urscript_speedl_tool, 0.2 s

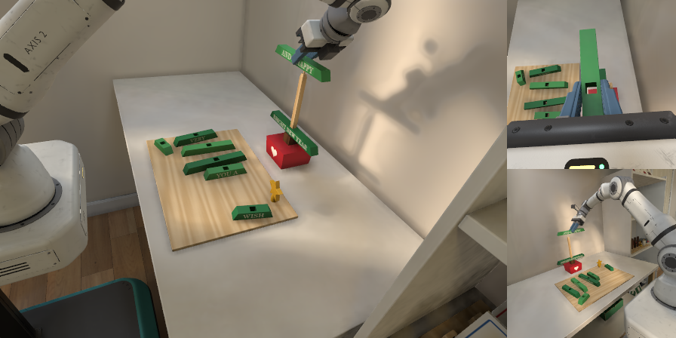R 139 207 723, -30 71 64, 91 0 42, 26. Base. Camera 529, 6 61 79, 100 -9 0

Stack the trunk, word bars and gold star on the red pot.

speedl(in_tool([0.011, 0.075, 0.049, 0.00, 0.00, 0.00]), a=5)
rq_move(253)
set_base([0.000, 0.000, 0.00])
